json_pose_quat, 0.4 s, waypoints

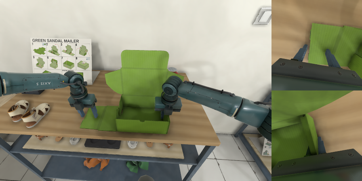R 534 -106 18, 14 -1 -99, 0 -100 1, 9. L 518 271 17, -1 -8 -100, -7 -99 8, 62. Base. Head 4 38. Camera 115 6 497, 79 6 -61, 7 -100 0
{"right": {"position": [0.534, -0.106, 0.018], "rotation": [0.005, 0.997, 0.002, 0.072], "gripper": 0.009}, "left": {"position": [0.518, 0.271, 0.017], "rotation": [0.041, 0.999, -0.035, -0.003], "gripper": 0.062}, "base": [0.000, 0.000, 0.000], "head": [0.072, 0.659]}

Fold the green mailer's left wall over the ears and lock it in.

{"right": {"position": [0.534, -0.107, 0.012], "rotation": [0.010, 0.997, 0.002, 0.073], "gripper": 0.000}, "left": {"position": [0.519, 0.265, 0.012], "rotation": [0.041, 0.999, -0.033, -0.003]}, "head": [0.070, 0.659]}
